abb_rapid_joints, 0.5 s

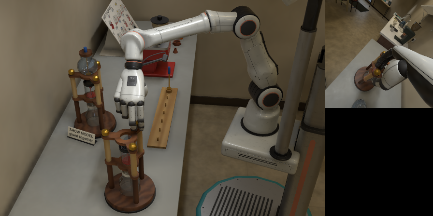R joints -34 16 85 13 86 -109, 449 422 327, -2 -1 -100, -31 95 0, 44, tips 21 34 177, 34 99 178, 9 100 178, -14 57 94, -31 56 85. Torso joints 471. Base. Camera -103 1466 1244, 32 -74 -59, -92 -40 -1
MoveAbsJ [-33.6,16.2,85.1,12.7,86.2,-108.6], vmax, fine, tool0;
g_MoveTo 44.3;
Set_thumb [21.4,34.0,176.8];
Set_index [33.9,98.9,178.2];
Set_middle [9.3,100.4,178.0];
Set_ring [-13.8,57.1,94.1];
Set_little [-30.5,55.7,84.9];
Set_torso [471.0];
Set_base [0.0,0.0,0.0];

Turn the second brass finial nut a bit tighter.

MoveAbsJ [-35.5,18.4,77.3,8.4,93.7,-110.7], vmax, fine, tool0;
g_MoveTo 39.8;
Set_thumb [21.4,35.3,176.8];
Set_index [33.9,96.9,178.2];
Set_middle [9.3,97.6,178.0];
Set_ring [-14.8,57.1,94.1];
Set_little [-30.2,55.6,84.6];
Set_base [0.0,0.1,0.0];
